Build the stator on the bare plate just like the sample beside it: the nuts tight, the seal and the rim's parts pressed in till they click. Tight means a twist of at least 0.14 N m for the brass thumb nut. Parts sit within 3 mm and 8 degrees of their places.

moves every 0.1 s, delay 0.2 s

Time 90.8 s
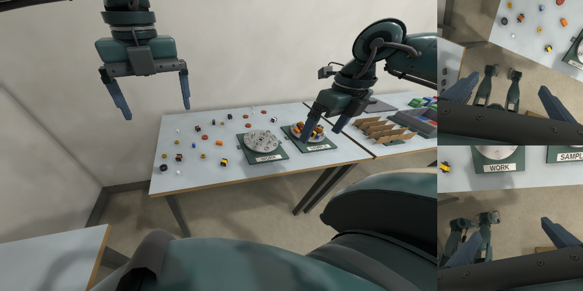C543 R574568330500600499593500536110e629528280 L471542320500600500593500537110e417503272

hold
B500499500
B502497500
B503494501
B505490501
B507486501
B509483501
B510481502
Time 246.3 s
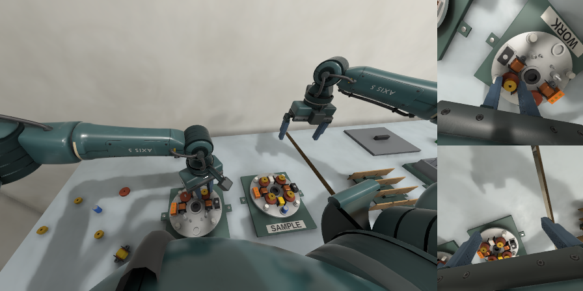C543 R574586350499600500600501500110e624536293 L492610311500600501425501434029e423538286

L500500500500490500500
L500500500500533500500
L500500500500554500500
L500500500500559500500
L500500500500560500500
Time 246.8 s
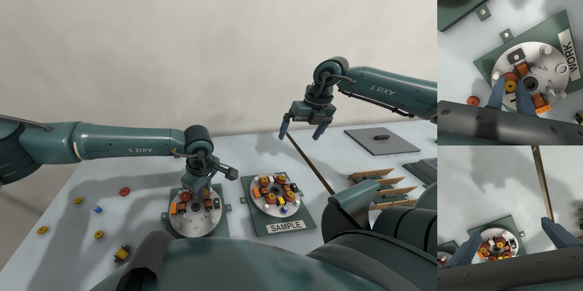C543 R574586350499600500600501500110e624536293 L492610311500600501437501422021e424538286

L500500500500560500500
L500500500500559500500
L500500500501558501500
L500500500501559500500
L500500500500559500500e500498500
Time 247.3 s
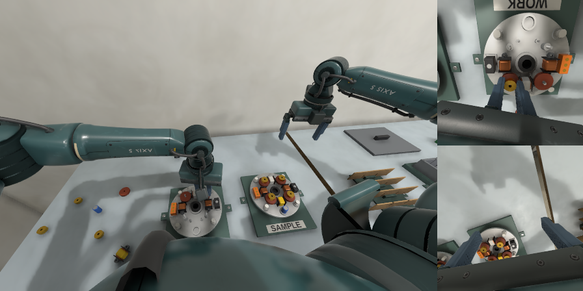C543 R574586350499600500600501500110e624536293 L492610311501600500402500520021e423539286

L500500500500559501500
L500500500500559501500
L500500500500559500500
L500500500500559500500
L500500500501559500500
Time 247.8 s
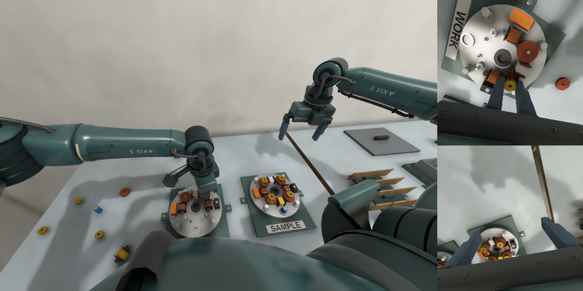C543 R574586350499600500600501500110e624536293 L492610311500600500472500596021e424539286

L500500500501559500500
L500500500500559500500
L500500500500559500500
L500500500500559500500
L500500500500559500500
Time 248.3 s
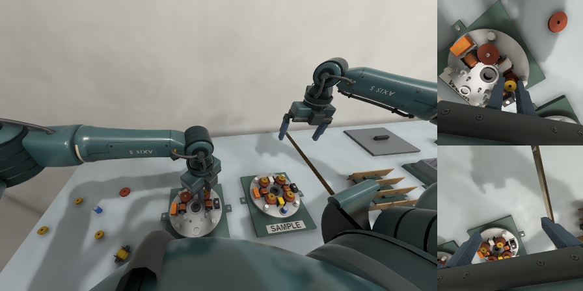C543 R574586350499600500600501500110e624536293 L492610311500600501572499569021e423540286

L500500500501560500500e500496500
L500500500501556500500
L500500500500536501500
L500500500500514501500
hold
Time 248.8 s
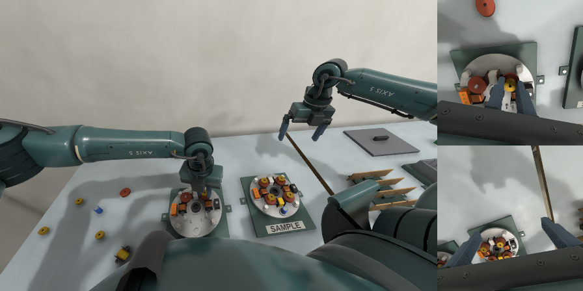C543 R574587350499600500600501500110e624537293 L492611311501600501597500476021e423540286

hold
L500500500500501500510
L500500500500501500507
hold
hold
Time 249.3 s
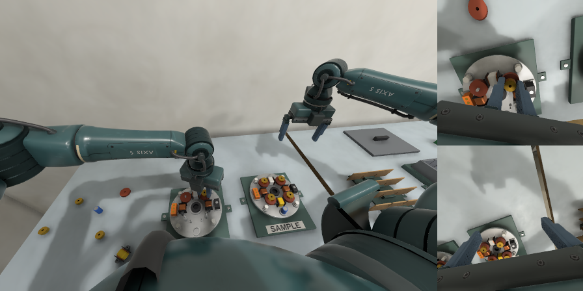C543 R574587350499600500600501500110e624537293 L492611311500600501595500470026e424540286

L500499500
L500495500500499500500
L499489500500498500512
L494485498500495500500
L486483495500490500500
L470486490500480500500
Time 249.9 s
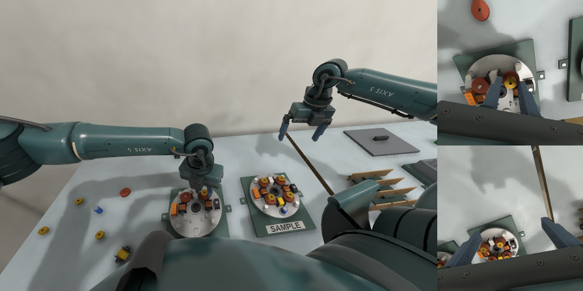C543 R574587350499600500600501500110e624537293 L492608310500600501596500472034e423539286

L455492485500471500500
L445499482500465500500
L441504480499461500500
L440506480499457500500
L440506480499455500500
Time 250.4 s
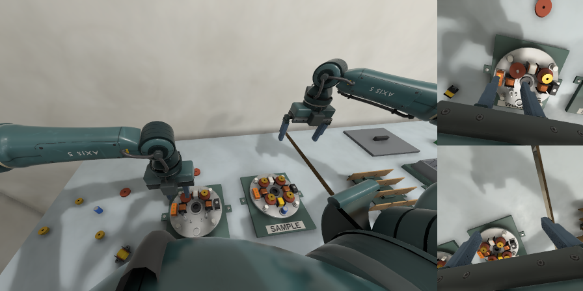C543 R574587350499600500600501500110e624537293 L471603303500600501598500519040e406534277

L440506480499455500500e459499450
L441506481500455500500
L441507481500456500500
L442509480499459500500
L446515482499464501500
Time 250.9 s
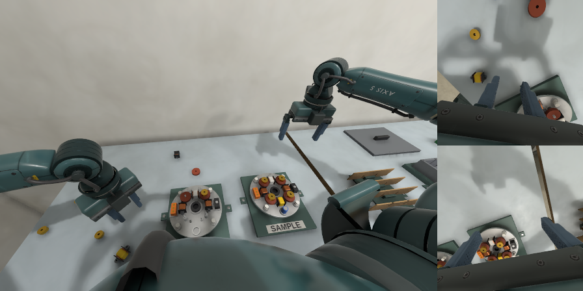C543 R574586350499600500600501500110e624536293 L442606293500600501559499581040e382534251

L454520485499469501500
L469522490500477500500
L485520495500486500500
L494512498500494501500
hold
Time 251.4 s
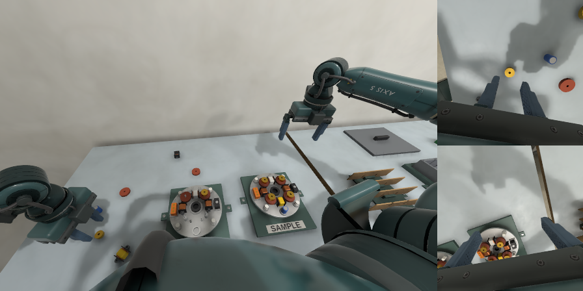C543 R574586350499600500600501500110e624536293 L416615284501600500498500600040e373540226

L500500500
hold
L501501500
L501505500
L501509500
L500513500e501501506
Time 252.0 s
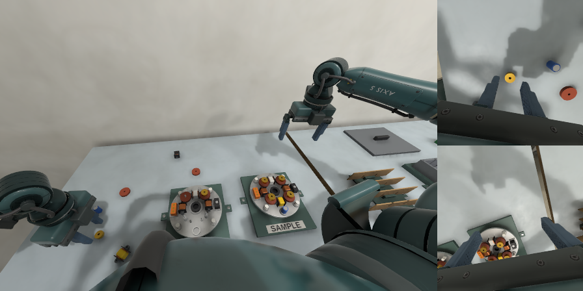C543 R574586350499600500600501500110e624536293 L415617284500600500495500600040e373541226

L500515500499500500490
L500513500
L500510500500500500500
hold
L500501500
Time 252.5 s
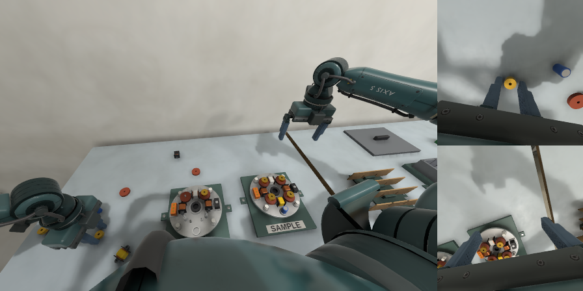C543 R574586350499600500600501500110e624536293 L416624284500600499495501600030e374543228

L500500500500500500487
hold
hold
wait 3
L500496500
L500491500
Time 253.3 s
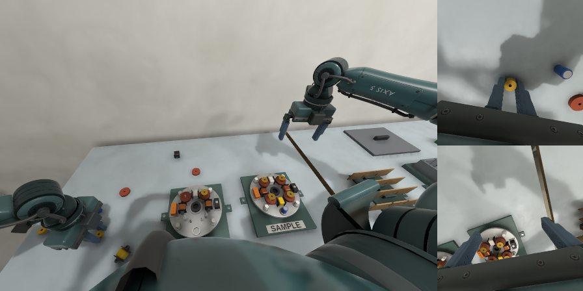C543 R574586350499600500600501500110e624536293 L416625284500600500495500600021e374543228

L500483500
L501477501500499500500
L506475502500493500500
L511476504500486500500
L517481507500479500500
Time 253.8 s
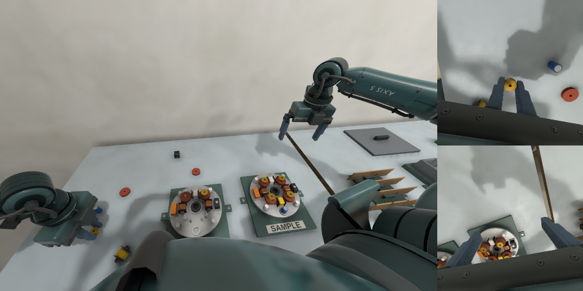C543 R574586350499600500600501500110e624536293 L416617284500600500493500600021e373541227

L521485509500473500500
L524489509500468500500e507493524
L525491509500464500500
L526494510500461500500
L526495510500459500500
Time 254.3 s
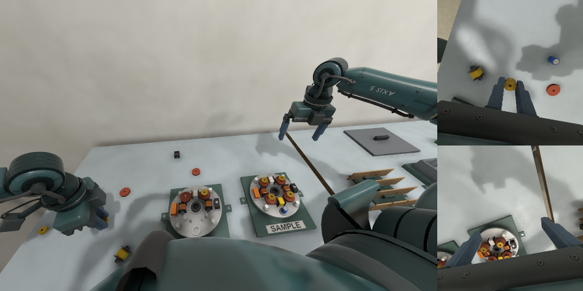C543 R574587350499600500600501500110e624537293 L426609288500600500449500586021e375538234

L526496510500457500500
L526496510500455500500e513497526
L526497510500454500500e513496525
L526497510501453500500e514498524
L526497510501453500500e516498524
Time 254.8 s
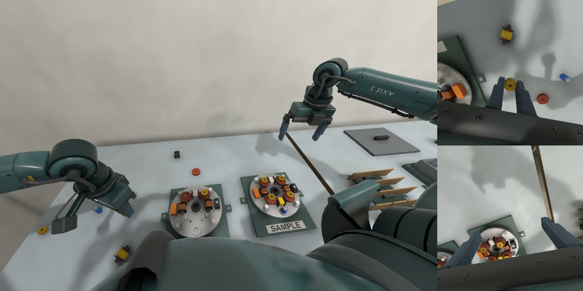C543 R574587350500600500600500500110e624536293 L440606294500600500403500524021e381537249

L526497510500453500500
L526496510500453500500
L526497510500454500500
L526498510500456500500
L526498510500459500500
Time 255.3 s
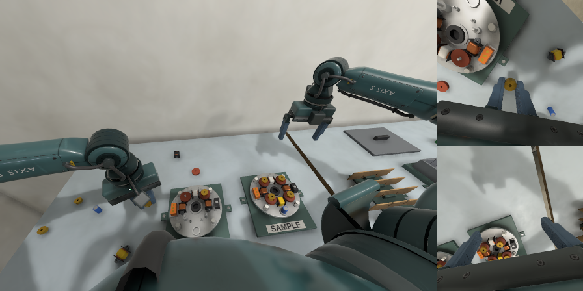C543 R574586350500600500600500500110e624536293 L454604299500600500419500442021e389536262

L526498510500461500500e520497519
L526499510500464499500e523497519
L526501511501467500500
L526503510500472500500
L522507508500479500500
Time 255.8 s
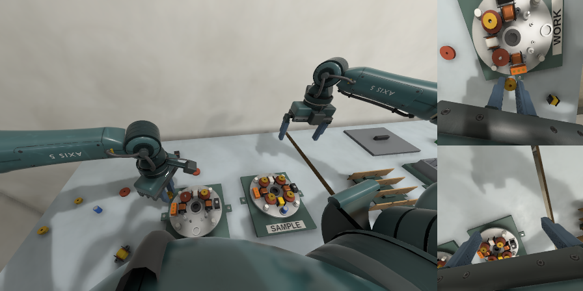C543 R574586350499600500600501500110e624537293 L468603305500600500477500403021e400535273

L516509506500486500500
L509507503
hold
hold
hold
